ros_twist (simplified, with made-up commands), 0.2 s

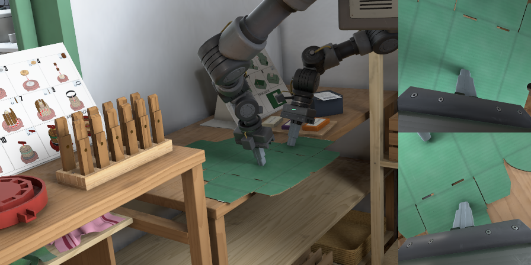R 480 -187 748, 11 37 -92, 96 -26 1, 0. L 476 4 748, 2 -34 -94, -100 -1 -2, 0. Base. Camera -420 1337 1331, 62 -73 -28, -78 -62 -10

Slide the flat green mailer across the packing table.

right_twist: {linear: {x: 0.000, y: 0.000, z: 0.000}, angular: {x: 0.00, y: 0.00, z: 0.00}}
right_gripper: {position: 0.000}
left_twist: {linear: {x: -0.003, y: -0.001, z: 0.000}, angular: {x: 0.00, y: 0.00, z: 0.00}}
left_gripper: {position: 0.000}
cmd_vel: {linear: {x: 0.000, y: 0.000}, angular: {z: 0.00}}
